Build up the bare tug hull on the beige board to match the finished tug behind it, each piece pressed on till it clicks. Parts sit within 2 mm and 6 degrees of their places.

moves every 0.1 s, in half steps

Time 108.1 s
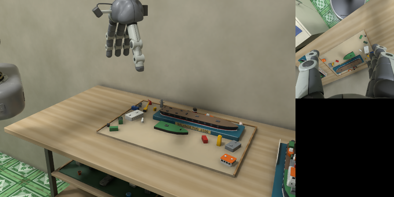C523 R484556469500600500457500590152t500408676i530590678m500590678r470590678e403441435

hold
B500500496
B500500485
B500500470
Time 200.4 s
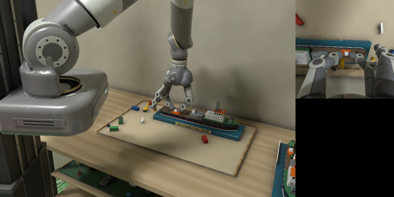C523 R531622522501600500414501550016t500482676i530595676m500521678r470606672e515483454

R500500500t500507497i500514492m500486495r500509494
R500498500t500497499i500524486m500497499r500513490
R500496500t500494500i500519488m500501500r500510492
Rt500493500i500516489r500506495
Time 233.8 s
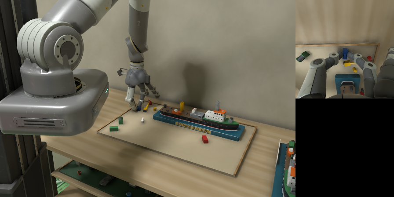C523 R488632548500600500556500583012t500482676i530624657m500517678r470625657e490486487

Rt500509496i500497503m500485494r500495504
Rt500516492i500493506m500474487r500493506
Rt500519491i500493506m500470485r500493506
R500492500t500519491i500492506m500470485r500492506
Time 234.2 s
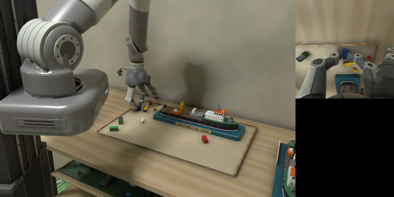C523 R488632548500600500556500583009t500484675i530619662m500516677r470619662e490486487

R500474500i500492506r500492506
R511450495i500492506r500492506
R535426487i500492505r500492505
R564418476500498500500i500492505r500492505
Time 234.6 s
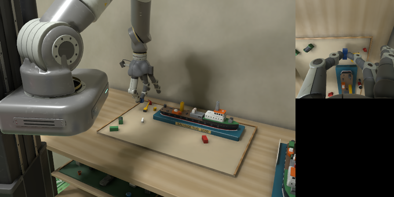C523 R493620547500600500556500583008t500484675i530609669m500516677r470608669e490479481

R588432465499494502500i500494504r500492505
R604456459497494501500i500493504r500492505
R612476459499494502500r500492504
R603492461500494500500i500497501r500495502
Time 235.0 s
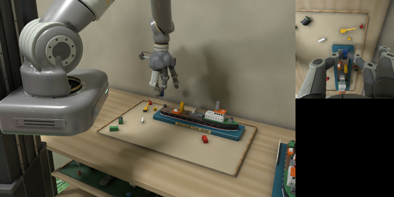C523 R516611538499600500552500586008t500484675i530601674m500516677r470599675e498475468

R580516467498496499500i500497501r500497501
R552532480498498499500i500497501r500497501
R522540493i500495502r500497501
R506536499
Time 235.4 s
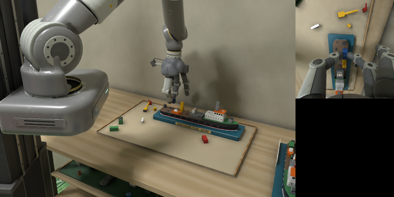C523 R526618535499600499550501586008t500484675i530597675m500516677r470595676e504479467

R498526499
R500514500
R500508500
hold
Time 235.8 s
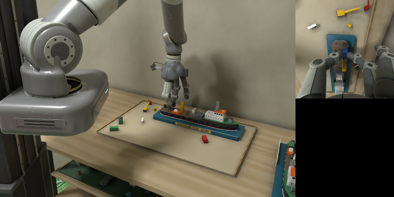C523 R526621534500600499550501586008t500484675i530596676m500516677r470595676e505482468

hold
hold
hold
R499506497512496496500
R498510496523494491500
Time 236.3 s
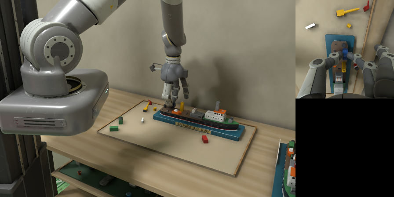C523 R526622534502600505549495587008t500484675i530596676m500516677r470595676e505481467

R496510495516496494500
R497508498
R500510500
R502508501
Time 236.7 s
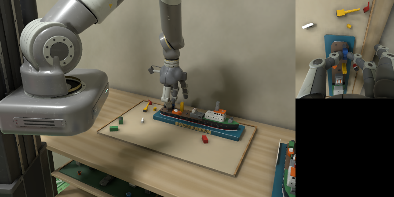C523 R525623534504599510548489587008t500484675i530596676m500516677r470595676e505479465

hold
R500508500500500500500
hold
hold
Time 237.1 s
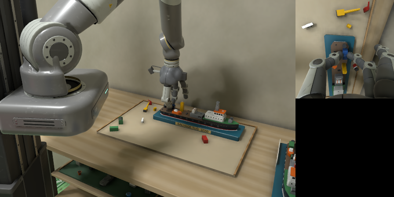C523 R525623534504599510547489587008t500484675i530596676m500516677r470595676e505479465

R500488500500492500500
R500470500500478500500
R500468500500450500500
R501476498500424500500e536512457
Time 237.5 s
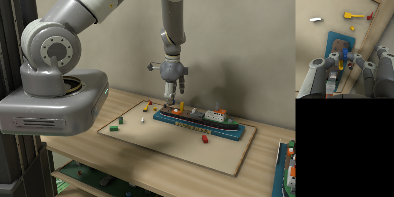C523 R525618534501599511521489597008t500484675i530596676m500516677r470595676e507478461

R504486501501414498500e546524456
R503492502501412498500e543528464
R502492501500412500500e537530474
R502494501500412500500e531530480
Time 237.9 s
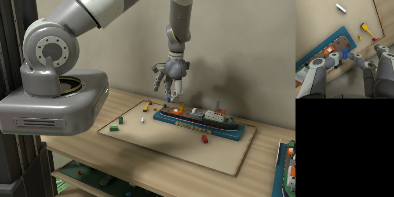C523 R525616534494599510455488588008t500484675i530596676m500516677r470595676e516483453

R502496501501412498500
R502498501501412498500
R502498501501412498500
R501500503500412500500
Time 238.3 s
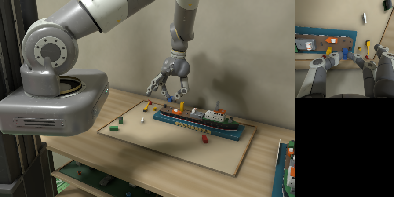C523 R526615534490599506412488547008t500484675i530596676m500516677r470595676e521489450

R501500503500412500500e518532502
R499504502501408498500e529548493
R500504500501404498500e540568483
R503504502502404501500e529560493
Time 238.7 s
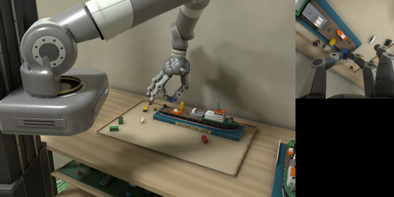C523 R526616535489599498406489468008t500484675i530596676m500516677r470595676e527500449

R502504504502406501500e514542507
R498506503500416500500
R496508502500428500500
R499512502500444500500e497508515
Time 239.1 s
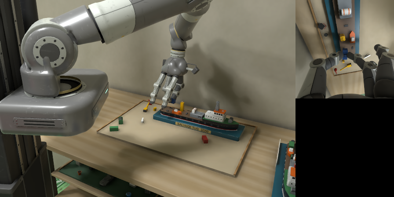C523 R526617535491599492441488420008t500484675i530596676m500516677r470595676e528505451

R500516500500464500500e501512510
R500518500500482500500e501510506
R500516500501494498500e501508506
R500512500e502506501
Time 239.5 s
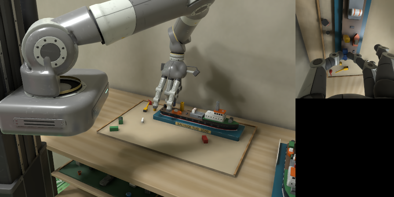C523 R526621535492599491452489413008t500484675i530596676m500516677r470595676e529508453

R498506499500500500500
hold
R500500500
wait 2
R500504500497500493500
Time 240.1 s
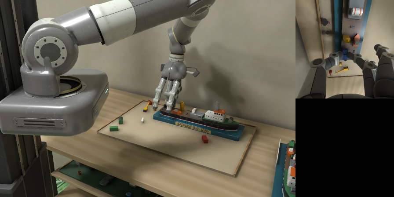C523 R526621535492599491452489413008t500484675i530596676m500516677r470595676e529508453

R498506499495502489500
R497508501496502492500
R500508500
R501508498
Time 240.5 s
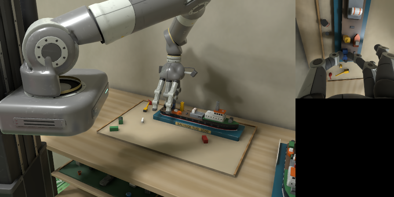C523 R526623535497599488451489414008t500484675i530596676m500516677r470595676e527508456

R500506500
R500504500
hold
hold
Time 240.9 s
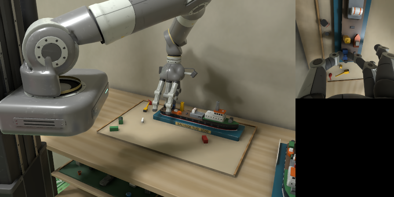C523 R526624535497599489451489414008t500484674i530596676m500516677r470595676e527508456

R501506498
R501510498t500517493i500499501m500469484
R500514500
R500518500
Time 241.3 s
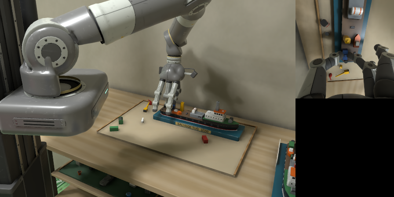C523 R526624535497599489451489414008t500484674i530595676m500516677r470595676e527508457

hold
Rt500518492m500470486
hold
hold
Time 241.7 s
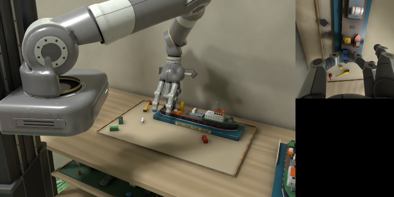C523 R526624535498599489451489414008t500485674i530595677m500516677r470595676e527508457

R499506497t500509497m500484494
R499498497t500499500m500499500
R501498498t500499500m500501500
Rt500498500m500502500
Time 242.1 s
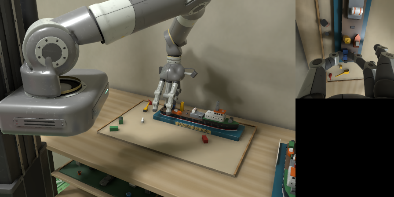C523 R526624535497599489451489414012t500483675i530595677m500518678r470595676e527508456

R498498499t500498499
R498494499
R500476500
R497460498500504500500
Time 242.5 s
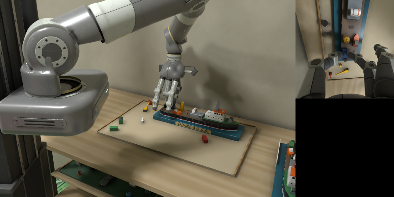C523 R526620535497599489450489414014t500481674i530595677m500519678r470595676e527506456

R483454493503524499500t500498501i500510495m500501500r500510495e497470479
R465460488503548499500t500497501i500517491m500502500r500517491e500472471
R452476485503564499500t500496502i500517490r500517491e491462482
R446494483501572498500i500515490r500516489e472442498
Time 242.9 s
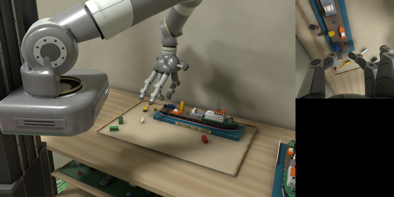C523 R517613533495600492421491439018t500479675i530611668m500520678r470611668e525499451

R443502481501576498500i500511492r500514489e455426513
R441502480503580499500i500512491r500512491e441416520
R440500479504582498500i500508493e426414527
R440502479502582497500e412416537
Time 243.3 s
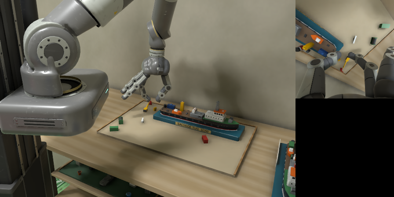C523 R504614528494600498400494497020t500477676i530621660m500521678r470624657e512481456

R437502479499584497500i500504496e399424546
R438502480499584497500t500499500e400438541
R440504482501582496500e417456531
R441504480499580497500e431468524
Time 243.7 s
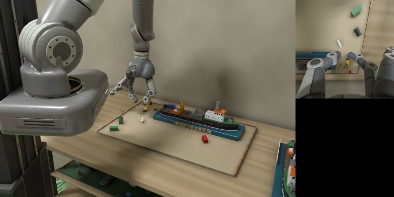C523 R490615524497600501419497558021t500477676i530621660m500521678r470624657e491467465

R440506479498580499500
R440510482497580498500r500500499
R445512482497572498500
R452512485498562499500r500501499
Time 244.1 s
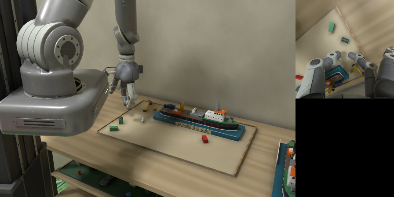C523 R478617520499600501465499593021t500477676i530621660m500521678r470624657e477462470

R465510488498548499500
R475512490498534499500
R483512493498522499500
R491512496500512500500
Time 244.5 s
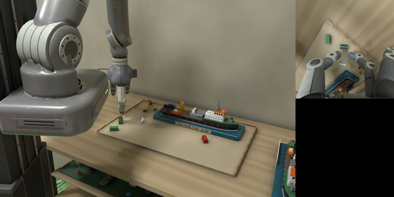C523 R473620518500600500488500599021t500477676i530621660m500521678r470625656e470462474

R496508499500504500500
hold
R500500500
hold
hold
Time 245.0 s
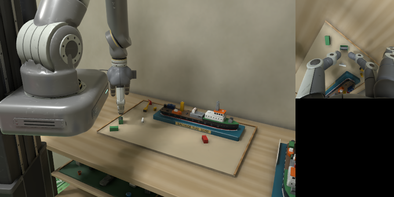C523 R473621518500600500489500599021t500477676i530621660m500521678r470625657e470463475

R498516499
R498532499500502500500
R498536499
R498530499
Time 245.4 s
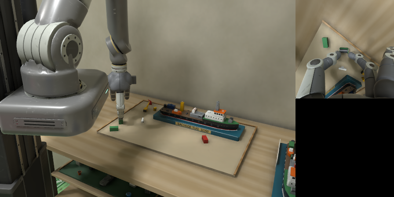C523 R472627518500600500490500600021t500477676i530621660m500521678r470625657e470466479

R499520497
R501508498
R500502500
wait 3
Rt500504500i500503497m500496500
hold
Rt500504500
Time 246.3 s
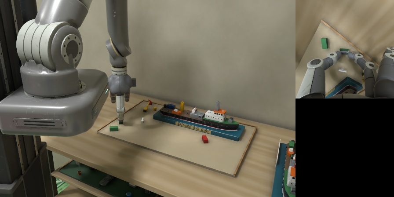C523 R472629518500600500490500600018t500478676i530621661m500519678r470625657e470468481

Rt500505500m500501500
Rt500505500
Rt500505500
Rt500506500
Rt500506500
Rt500507499
Rt500507499
R499504502t500508499
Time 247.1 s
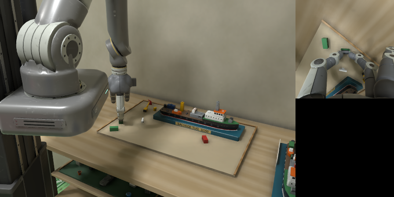C523 R472629518500600500490500600013t500485676i530620661m500521678r470625657e470468481

hold
Rt500503498m500494498r500499501
Rt500509496i500501499m500484495r500494505
Rt500514493i500497502m500475490r500493506
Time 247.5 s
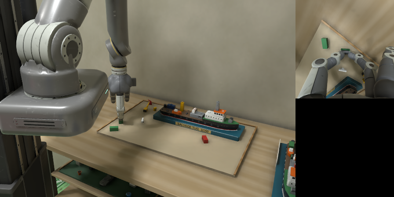C523 R472629518500600500490500600009t500487676i530619662m500520678r470622659e470468481

Rt500517492i500494505m500474489r500493506
R500494500i500493505r500492506
R503474499i500495503r500492506
R516446501500504500500i500496503r500492506
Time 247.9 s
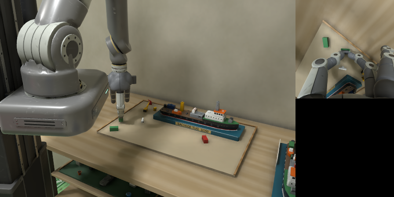C523 R473625518500600500490500600009t500488676i530610668m500520678r470613666e470466479

R538422501500510500500i500494504r500492505
R563416504500516500500i500493504r500492505
R589428504499522502500i500497502r500492505
R605444505499526502500i500498501r500492504
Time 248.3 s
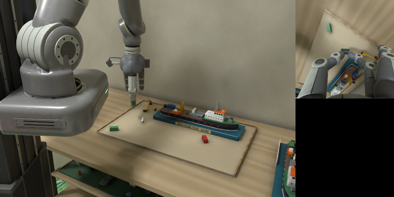C523 R485609519500600500502500600009t500488676i530604672m500520678r470605671e473458465

R614458506500530500500i500497501
R616468506500532500500i500498501r500496502
R619478505500530500500i500497501r500495502
R622486505500530500500i500496502
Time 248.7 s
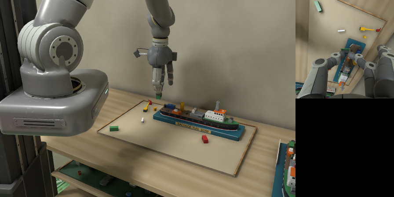C523 R515601520500600500527500596009t500488676i530602673m500520678r470597675e481459461

R620492504500530500500
R616500506500530500500i500496502
R609512506500528500500
R580532503499520497500
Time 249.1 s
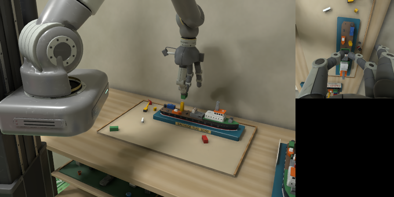C523 R540603521499600500548501588009t500488676i530598675m500520678r470595676e493467463

R536556500i500498501
R504560501501502498500
R494550501
R497534501
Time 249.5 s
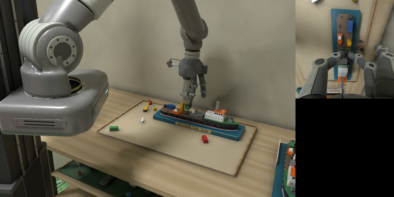C523 R542614522499600500550501587009t500488676i530596676m500520678r470595676e498474468

R498522499
R498514499
hold
hold
hold
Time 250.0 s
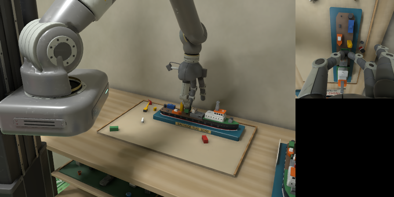C523 R542617522500600500550500587009t500488676i530596676m500520678r470595676e499476469

R500500500
hold
R498504496
R494506494
R494508494
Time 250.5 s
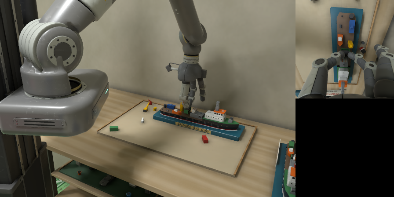C523 R541618521499600500550500587009t500488676i530596676m500520678r470595676e499476469

R498510499
R500512500
R500512500
R498514499
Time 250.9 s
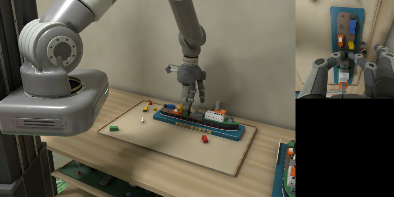C523 R541619521500600500550500587009t500488676i530596676m500520678r470595676e500477469

R500518500498500499500
hold
hold
R500508500t500516492
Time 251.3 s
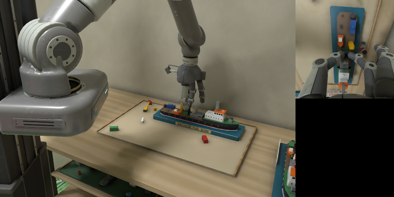C523 R541620521500600500550500587009t500487676i530596676m500520678r470595676e499477470

R500500500t500511494i500507496m500480492r500507497
R500498500t500500498i500520488m500491497r500520489
Rt500492500i500521487m500499500r500522486
R498496499t500491500i500516489m500500501r500520486
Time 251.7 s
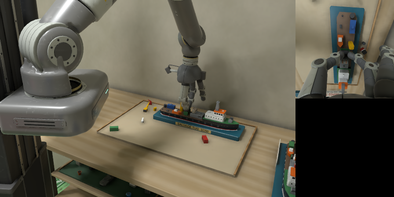C523 R541619521500600499550500587009t500486675i530612667m500519678r470611668e499477470

R499494497t500491501i500513490r500514489
R499486497t500495500
R500476500t500499500
R500466500
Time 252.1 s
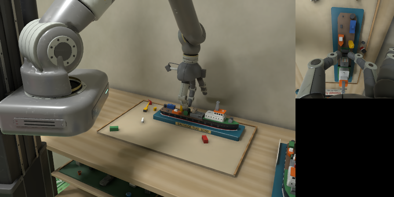C523 R541616521500600499550500587018t500478676i530624657m500519679r470624657e498475468

R500460500
R498470499
R500486500
hold
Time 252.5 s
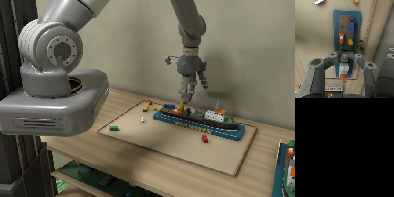C523 R541610521500600499550500587017t500479676i530624658m500519679r470624657e496472466

hold
hold
hold
Rt500496502i500499501m500504501r500499501
Rt500480506i500491507m500521505r500491507
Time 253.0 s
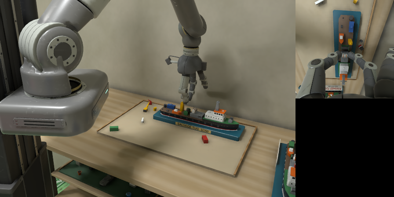C523 R541610521500600499550500587018t500478676i530624658m500520679r470624657e496472466

Rt500459507i500484512m500545505r500479515
Rt500441502i500473517m500550503r500471519
Rt500447496i500475514m500548496r500474514
Rt500463493i500481509m500534493r500483508
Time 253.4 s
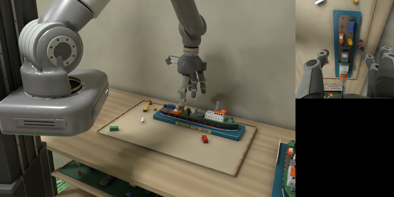C523 R541610521500600499550501587119t500428682i530600674m500570684r470598675e496472466

Rt500479493
Rt500488496
Ri500499501
R500492500t500506500i500490501m500492500r500491501
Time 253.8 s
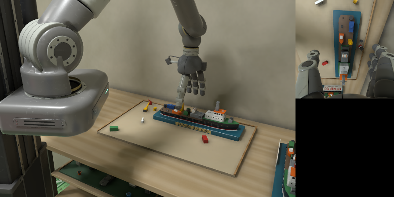C523 R541610521500600499550501587152t500407676i530591678m500590678r470591678e496472466

R500478500t500512500i500487500m500488500r500487500
R500456500500502500500i500488500m500488500r500488500
R502432501502506501500t500509498i500490499m500489499r500490499
R507414504503512499500t500507499i500489500m500489500r500489500
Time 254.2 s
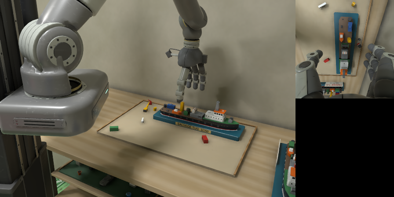C523 R541601521500600500551500586133t500419676i530576678m500576678r470576678e493467463

R511404509501520498500t500507500i500489500m500489500r500488500e464466485
R517408518501536498500t500507500i500488500m500488500r500488500e466476497
R523420530501552498500t500508500i500488500m500488500r500488500
R530456534503564499500t500508500i500488500m500488500r500488500
